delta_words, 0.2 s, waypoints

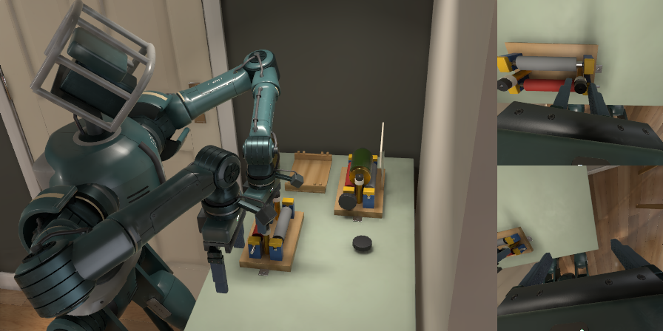R -96 687 762, 0 100 -1, -23 -1 -97, 110. L -37 843 1070, -1 100 0, -43 0 -90, 31. Base. Camera 957, -5 53 85, 100 9 0

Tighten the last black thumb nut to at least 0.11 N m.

R down 1 tipaway 0 L down 1 ccw 50
